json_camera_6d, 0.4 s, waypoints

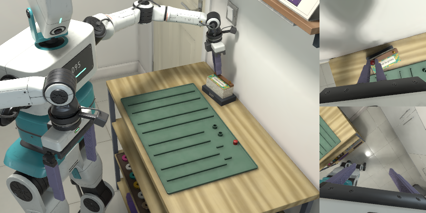R -202 165 1002, 0 79 61, -41 56 -72, 128. L 269 -167 1919, 16 76 63, 23 59 -77, 17. Base. Camera 1149, 0 -79 -61
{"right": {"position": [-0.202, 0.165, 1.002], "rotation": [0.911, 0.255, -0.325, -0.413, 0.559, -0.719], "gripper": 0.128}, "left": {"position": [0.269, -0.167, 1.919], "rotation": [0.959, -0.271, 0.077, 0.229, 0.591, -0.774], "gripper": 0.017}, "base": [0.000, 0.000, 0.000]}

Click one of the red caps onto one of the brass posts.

{"right": {"position": [-0.200, 0.163, 1.003], "rotation": [0.911, 0.256, -0.324, -0.413, 0.556, -0.721], "gripper": 0.128}, "left": {"position": [0.268, -0.167, 1.919], "rotation": [0.962, -0.260, 0.086, 0.230, 0.593, -0.772], "gripper": 0.027}, "base": [0.000, 0.000, 0.000]}
